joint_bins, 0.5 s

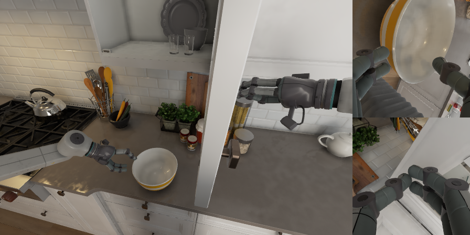R joints 46 45 -20 117 -93 62 125, 490 -81 1447, 49 81 -32, -48 56 68, 0, tips 0 -8 146, 12 4 147, -12 4 147. L joints 23 83 -51 101 -53 41 -77, 461 320 1070, 31 -63 -71, 31 -64 71, 54, tips 0 36 146, 12 -35 147, -12 -35 147. Torso joints 444. Camera 80 19 1642, 79 17 -59, 21 -98 0

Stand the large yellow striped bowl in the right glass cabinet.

128 128 128 128 128 128 128 0 128 139 121 128 117 123 128 117 123 121 102 120 108 117 119 117 75 128 122 128 128 134 128 128 134 128 128
